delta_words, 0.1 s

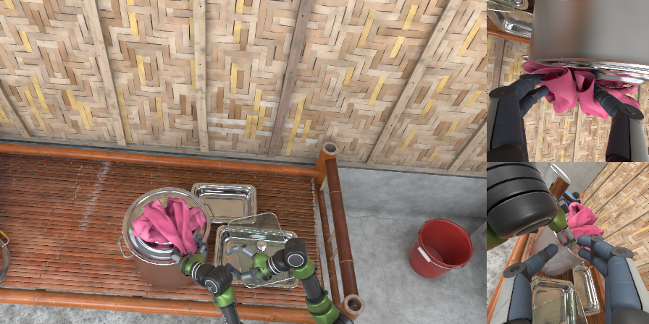R 60 1379 610, -89 31 34, 5 -67 74, 30, tips 0 -24 146, 12 23 146, -12 23 147. L -98 1471 704, -22 47 86, -97 2 -26, 60, tips 0 39 145, 12 -39 147, -12 -37 146. Camera 1783, 6 80 60, 100 -7 0

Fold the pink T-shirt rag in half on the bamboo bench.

Rt500500500i500500500m500500500 L close 9t500495500i500505500m500505500
